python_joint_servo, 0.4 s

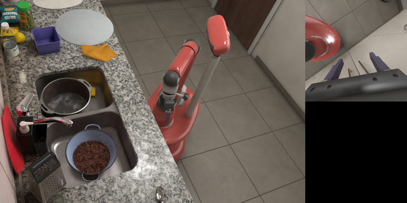R joints 4 -32 2 120 12 79 62, 288 44 806, 22 18 -96, 88 40 28, 80. Torso joints 193. Camera 1219 127 2029, -62 -11 -78, -38 91 17
arm.servo_j([0.068, -0.557, 0.040, 2.097, 0.217, 1.385, 1.087])
arm.gripper.move(0.080)
torso.move(0.193)

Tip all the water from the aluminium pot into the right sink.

arm.servo_j([0.149, -0.561, 0.028, 1.946, 0.250, 1.466, 1.248])
